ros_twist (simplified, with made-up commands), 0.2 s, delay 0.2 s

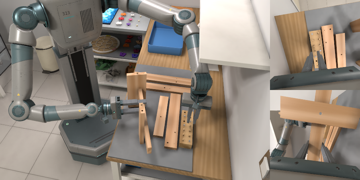R 575 106 931, 45 89 0, 0 0 -100, 50. L 762 264 900, 0 0 -100, -70 -71 0, 18. Base. Camera 1206 -343 1818, -60 38 -71, 54 84 -1

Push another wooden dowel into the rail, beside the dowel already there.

right_twist: {linear: {x: 0.000, y: 0.000, z: 0.000}, angular: {x: 0.00, y: 0.00, z: 0.00}}
right_gripper: {position: 0.040}
left_twist: {linear: {x: 0.000, y: 0.000, z: 0.000}, angular: {x: 0.00, y: 0.00, z: 0.00}}
left_gripper: {position: 0.018}
cmd_vel: {linear: {x: 0.000, y: 0.000}, angular: {z: 0.00}}
